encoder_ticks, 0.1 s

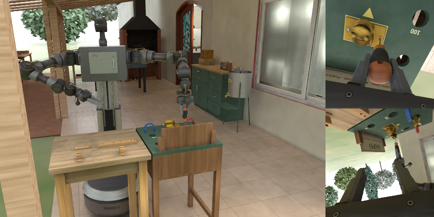R joints 84 42 -121 127 6 -14 -111, 436 -34 273, 24 88 -42, -96 26 0, 51. L joints 93 64 -113 78 -70 5 -64, 486 576 180, 0 0 -100, -20 98 0, 32. Torso joints 880. Base. Camera 2307 185 747, -95 12 -28, 13 99 -1
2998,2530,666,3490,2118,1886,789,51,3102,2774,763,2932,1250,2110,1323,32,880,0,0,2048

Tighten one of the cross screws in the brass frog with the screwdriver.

2997,2531,666,3490,2119,1887,787,51,3077,2777,804,2927,1234,2098,1698,0,881,0,0,2048
